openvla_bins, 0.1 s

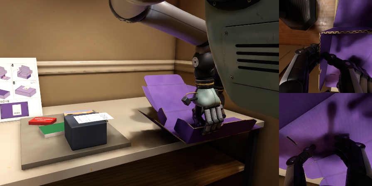R 276 126 891, -10 91 39, -99 -8 -7, 51, tips 0 -36 145, 23 32 147, 0 33 146, -23 33 146. L 229 123 749, 8 98 20, -43 -15 89, 0, tips 0 1 137, 23 -11 145, 0 -12 145, -23 -13 146. Base. Camera 321, 2 -98 -20

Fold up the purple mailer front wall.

120 129 124 128 128 128 112 128 128 128 128 128 128 128 128 128 128 128 128 120 128 124 128 128 128 0 128 128 128 128 128 128 128 128 128 128 128 128 128 128 128
